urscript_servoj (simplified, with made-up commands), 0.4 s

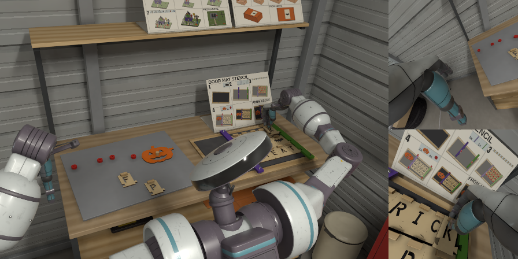R joints 114 73 -66 71 82 -65 1, 818 -704 65, -1 0 -100, 100 -7 -1, 6, tips 21 44 153, 28 70 154, 6 71 154. L joints 29 85 60 130 90 -110 46, 455 476 303, 0 1 -100, -97 -26 0, 119, tips 21 14 152, 30 -130 154, 6 -130 154. Torso joints 280. Base. Camera -449 439 1021, 75 -40 -53, -44 -90 6
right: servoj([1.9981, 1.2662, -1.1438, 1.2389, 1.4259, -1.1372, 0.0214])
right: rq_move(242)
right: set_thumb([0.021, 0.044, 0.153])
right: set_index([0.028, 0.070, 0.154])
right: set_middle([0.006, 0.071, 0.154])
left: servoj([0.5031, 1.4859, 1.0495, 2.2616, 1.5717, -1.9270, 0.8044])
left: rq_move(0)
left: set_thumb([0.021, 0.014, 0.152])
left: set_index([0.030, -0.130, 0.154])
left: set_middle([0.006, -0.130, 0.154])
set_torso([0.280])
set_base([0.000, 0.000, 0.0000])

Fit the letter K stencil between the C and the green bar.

right: servoj([1.9911, 1.2427, -1.1274, 1.1578, 1.4676, -1.1235, -0.0939])
right: rq_move(255)
right: set_thumb([0.024, 0.068, 0.144])
right: set_index([0.029, 0.054, 0.148])
right: set_middle([0.006, 0.063, 0.150])
set_base([0.000, 0.000, 0.0004])
